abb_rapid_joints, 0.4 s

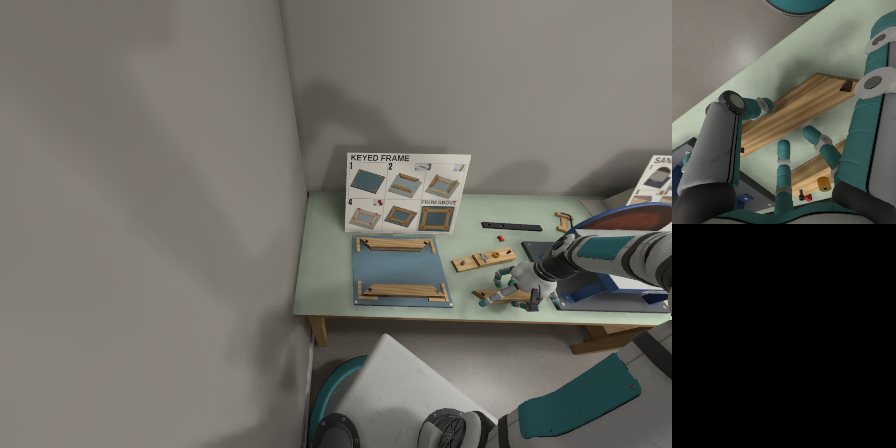R joints 5 26 113 0 41 -46, 546 -42 32, 0 0 -100, 76 65 0, 51, tips 0 -33 147, 112 -36 130, 20 27 147, -20 27 146, -113 -37 128. Torso joints 617. Base. Camera 1 233 735, 47 37 -80, 62 -78 0
MoveAbsJ [5.0,26.2,112.7,0.0,41.2,-45.6], vmax, fine, tool0;
g_MoveTo 50.7;
Set_thumb [0.0,-33.5,146.8];
Set_index [112.4,-36.3,129.5];
Set_middle [19.6,26.9,147.0];
Set_ring [-19.6,26.8,146.5];
Set_little [-113.4,-37.2,128.3];
Set_torso [617.0];
Set_base [0.0,0.0,0.0];

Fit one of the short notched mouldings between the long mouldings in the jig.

MoveAbsJ [5.0,27.4,112.6,0.1,40.1,-45.7], vmax, fine, tool0;
g_MoveTo 51.1;
Set_thumb [0.0,-33.1,146.5];
Set_index [113.3,-36.7,128.6];
Set_middle [19.5,26.8,147.0];
Set_ring [-19.5,26.8,146.7];
Set_little [-112.5,-37.0,129.7];
Set_base [-0.1,0.1,0.0];
